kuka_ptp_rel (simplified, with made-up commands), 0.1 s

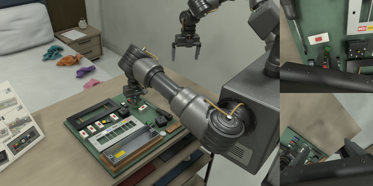R joints 137 19 -130 105 -57 37 -151, 511 -190 251, 0 0 -100, -62 -78 0, 110. L joints 103 -1 -129 69 -57 25 -40, 610 72 36, 0 -1 -100, 40 92 0, 15. Torso joints 686. Base. Camera -124 779 848, 57 -58 -59, -71 -70 0

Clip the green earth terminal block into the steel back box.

R: PTP_REL {A1 -0.02, A2 -0.07, A3 0.01, A4 -0.07, A5 -0.01, A6 0.03, A7 0.01}
L: PTP_REL {A1 2.24, A2 2.84, A3 0.03, A4 5.42, A5 0.28, A6 -0.97, A7 -2.70}
L: GRIP(0.0)
